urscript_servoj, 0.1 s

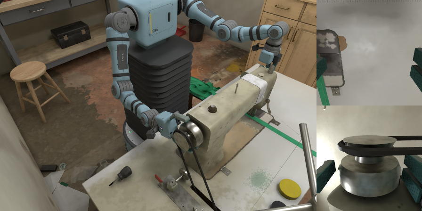R joints 21 20 78 9 15 -79, 613 -342 965, 92 -2 40, 40 0 -92, 100. L joints 68 2 46 1 -114 -2, 552 232 871, 0 0 -100, 0 100 0, 120. Torso joints 242. Camera 894 -697 1509, -56 46 -68, 65 76 -3
servoj([0.3586, 0.3431, 1.3565, 0.1517, 0.2588, -1.3722]) # right
rq_move(42) # right
servoj([1.1949, 0.0411, 0.7988, 0.0159, -1.9940, -0.0327]) # left
rq_move(0) # left
set_torso([0.242])

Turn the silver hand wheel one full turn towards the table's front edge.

servoj([0.3422, 0.3608, 1.4277, 0.1681, 0.1469, -1.3735]) # right
servoj([1.1918, 0.0423, 0.8070, 0.0166, -1.9988, -0.0323]) # left
